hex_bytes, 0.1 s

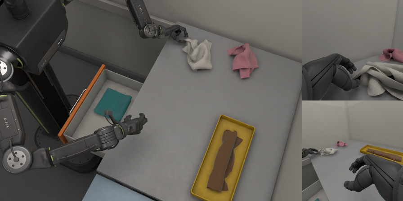R -72 1170 548, -1 71 71, 100 0 1, 30, tips 13 18 105, 20 61 105, 5 61 105, -8 34 55, -18 33 50. L 157 1292 1045, 69 67 -26, -58 31 -76, 23, tips 13 -22 104, 19 -58 105, 5 -58 105, -8 -34 56, -17 -33 50. Base. Camera 2172, -1 88 47, 100 1 0

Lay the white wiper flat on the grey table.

800800800800800800A038008008008008008008008008008008008008008008007FC7FE817800800800B48800800800800800800800800800800800800800800800800800800
